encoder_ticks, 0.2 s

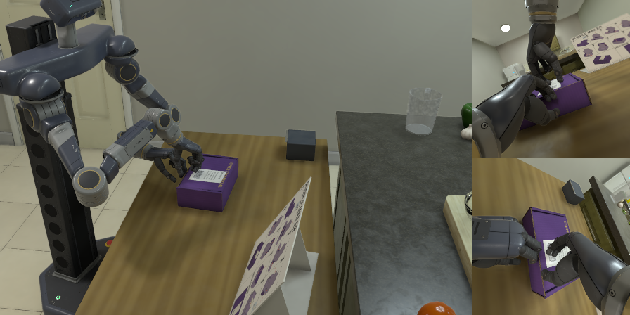R joints 24 64 -75 103 56 -79 11, 439 17 103, 2 -12 -99, 52 85 -9, 36, tips 15 21 124, 24 70 125, 7 73 125, -10 41 66, -21 39 60. L joints 55 32 -139 117 -59 -87 103, 391 27 60, 67 -18 -72, -74 -19 -64, 21, tips 15 -29 124, 23 -64 125, 6 -67 126, -10 -40 66, -21 -39 60. Torso joints 492. Base. Camera 1160 -1297 1008, -33 80 -50, 92 38 0
2318,2777,1191,3224,2680,1151,2173,36,15,21,124,24,70,125,7,73,125,-10,41,66,-21,39,60,2679,2407,466,3375,1373,1058,3223,21,15,-29,124,23,-64,125,6,-67,126,-10,-40,66,-21,-39,60,492,0,0,2048

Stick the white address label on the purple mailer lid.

2312,2790,1205,3226,2693,1137,2176,37,15,22,124,23,72,125,6,73,125,-10,41,66,-21,39,60,2679,2408,464,3374,1374,1058,3225,21,15,-29,124,23,-63,125,6,-66,126,-10,-40,66,-21,-39,60,492,0,0,2048
